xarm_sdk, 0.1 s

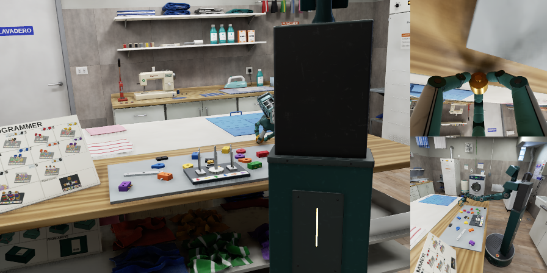R 731 300 29, 38 47 -80, -48 84 26, 33, tips 0 -26 152, 22 13 151, -20 11 150. Base. Camera -1010 -24 473, 92 32 -23, 32 -95 -5
arm.set_servo_cartesian([730.8, 300.5, 28.5, 161.9, 32.9, -160.2])
arm.set_gripper_position(189)
arm.move_thumb(0.0, -25.7, 151.7)
arm.move_index(22.4, 12.9, 151.1)
arm.move_middle(-19.6, 11.3, 150.1)
base.move(0.0, 0.0, 0.0)

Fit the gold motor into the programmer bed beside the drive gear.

arm.set_servo_cartesian([729.6, 299.4, 33.1, 161.8, 32.9, -160.2])
arm.set_gripper_position(102)
arm.move_thumb(0.0, -5.2, 142.2)
arm.move_index(-1.6, -2.1, 137.1)
arm.move_middle(0.4, -0.7, 139.0)
